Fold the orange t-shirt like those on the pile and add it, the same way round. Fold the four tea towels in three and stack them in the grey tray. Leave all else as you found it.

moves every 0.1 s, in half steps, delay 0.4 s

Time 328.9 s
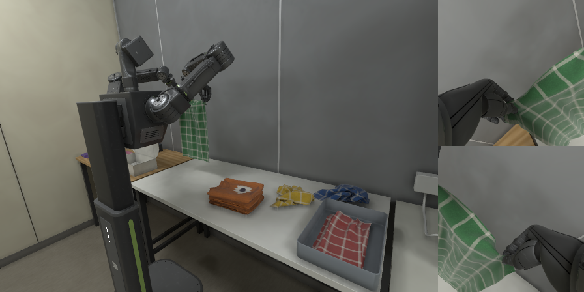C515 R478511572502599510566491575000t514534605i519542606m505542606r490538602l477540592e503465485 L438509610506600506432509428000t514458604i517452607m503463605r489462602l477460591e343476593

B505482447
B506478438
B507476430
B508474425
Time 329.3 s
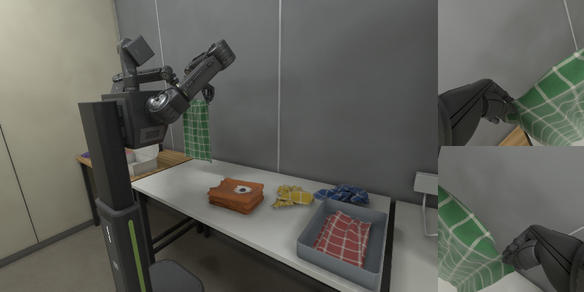C515 R485511566503599510570491571000t514534605i519542606m505542606r490538602l477540592e505465480 L447509606506600506427509432000t514458604i517452607m503463605r489462602l477460591e350476594

B507473422
B507472421
B507473422
B507474425
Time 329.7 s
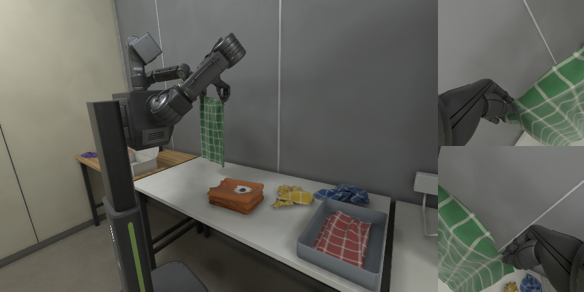C515 R509511543504599509582491557000t514534605i519543606m505541606r490538602l477540592e511465457 L479509590507600505416509446000t514458604i518452607m503463605r489462602l477460591e379476597

B507476430
B506478438
B505482448
B504486459
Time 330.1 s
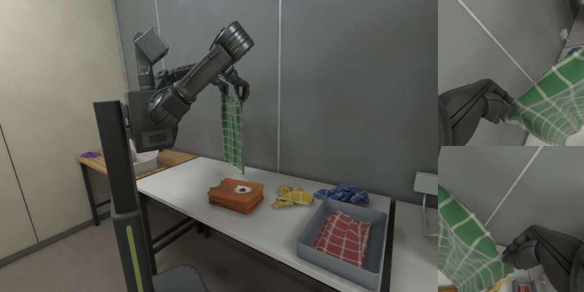C515 R530511511506599508593491537000t514534605i519543606m505541606r490538602l477540592e513464426 L512509563508600503406509467000t514458604i518452607m503463605r489462602l477460591e416476592

B503490470
B502494483
B502498492
B504498490
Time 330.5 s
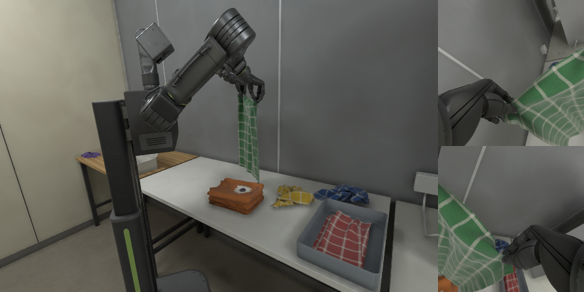C515 R542511480508599507598491519000t514534605i519543606m505541606r490538602l477540592e508465397 L533509535508600502402509485000t514458604i518452607m503463605r489462602l477460591e448476581

R497500503 B508497479
B512494465
B516492453
B520489442
